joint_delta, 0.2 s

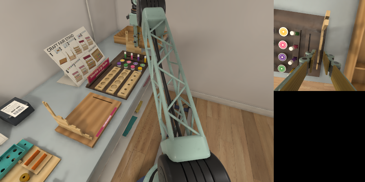R joints 31 64 33 0 83 -61, 956 -550 922, 0 0 -100, 50 -87 0, 27. Torso joints 10. Base. Head -38 44. Camera 45 160 1443, 57 -44 -70, -61 -79 0

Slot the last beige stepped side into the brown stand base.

R501503523500474499500 B500500500
